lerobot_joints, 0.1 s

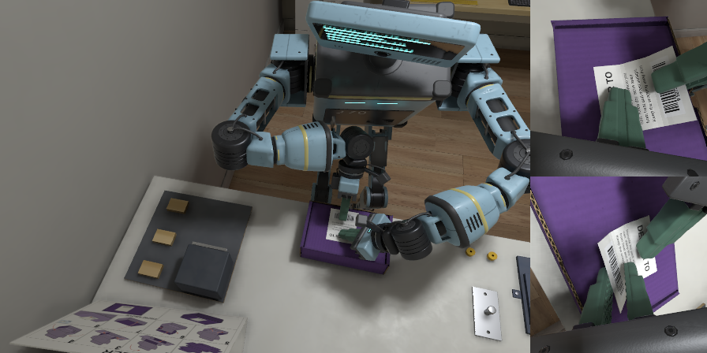R joints 129 25 -94 129 -115 96 21, 452 -74 918, 52 -6 -85, 84 -13 53, 14. L joints 127 14 -104 77 -39 60 -73, 507 -71 905, -33 -61 -72, -88 48 0, 0. Torso joints 346. Base. Camera 924 -173 1812, -54 -12 -83, -11 99 -7
{"right_j1.pos": 129.0, "right_j2.pos": 25.1, "right_j3.pos": -93.8, "right_j4.pos": 128.9, "right_j5.pos": -114.6, "right_j6.pos": 96.4, "right_j7.pos": 21.4, "right_grip.pos": 13, "left_j1.pos": 127.3, "left_j2.pos": 14.4, "left_j3.pos": -103.7, "left_j4.pos": 76.6, "left_j5.pos": -38.5, "left_j6.pos": 60.2, "left_j7.pos": -73.3, "left_grip.pos": 0, "t1.pos": 346.0, "forward.pos": 0.0, "left.pos": 0.0, "turn_left.pos": 0.0}

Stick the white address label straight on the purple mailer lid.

{"right_j1.pos": 129.0, "right_j2.pos": 24.8, "right_j3.pos": -93.5, "right_j4.pos": 130.3, "right_j5.pos": -114.2, "right_j6.pos": 97.3, "right_j7.pos": 22.9, "right_grip.pos": 13, "left_j1.pos": 127.0, "left_j2.pos": 14.1, "left_j3.pos": -104.1, "left_j4.pos": 76.4, "left_j5.pos": -38.9, "left_j6.pos": 60.2, "left_j7.pos": -73.4, "left_grip.pos": 0, "t1.pos": 345.8, "forward.pos": 0.0, "left.pos": 0.0, "turn_left.pos": 0.0}
